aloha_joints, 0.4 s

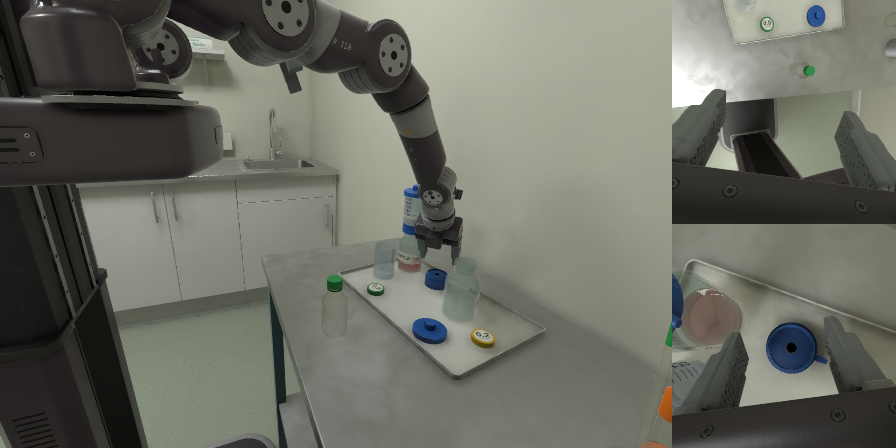R joints -12 93 -5 59 66 14 91, 633 -14 86, 39 31 -87, 62 -78 0, 66. L joints 3 -10 -3 145 34 39 142, 311 125 485, 24 -34 -91, -21 -93 29, 94. Torso joints 901. Base. Camera 144 -584 406, 33 88 -33, 94 -35 1
[0.057, -0.171, -0.055, 2.528, 0.590, 0.688, 2.473, 1.00, -0.213, 1.623, -0.091, 1.030, 1.157, 0.244, 1.591, 0.70, 0.901, 0.000, 0.000, 0.000]

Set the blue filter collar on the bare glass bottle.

[0.058, -0.171, -0.055, 2.528, 0.590, 0.688, 2.473, 1.00, -0.209, 1.748, -0.123, 0.914, 1.073, 0.257, 1.674, 0.70, 0.901, 0.000, 0.000, 0.000]
